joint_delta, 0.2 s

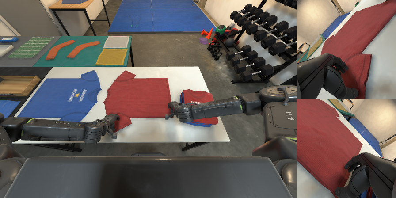R joints 75 48 -120 125 13 -66 101, 411 -144 34, 0 0 -100, 100 10 0, 48, tips 13 9 104, 18 70 105, 3 70 105, -11 70 102, -23 71 91. L joints 65 66 -122 138 -2 -63 95, 326 196 34, 0 0 -100, -99 17 0, 49, tips 12 -9 105, 17 -70 105, 3 -70 105, -10 -70 103, -23 -72 92. Torso joints 766. Base. Head 0 57. Camera 123 0 623, 55 0 -84, 0 -100 0

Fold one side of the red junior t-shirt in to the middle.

R497498500498498500501499t500500500i501500500m500500499r500500500l499500501 L498499500497499501501500t500499499i500500500m500500499r500500500l500500500 B500500500
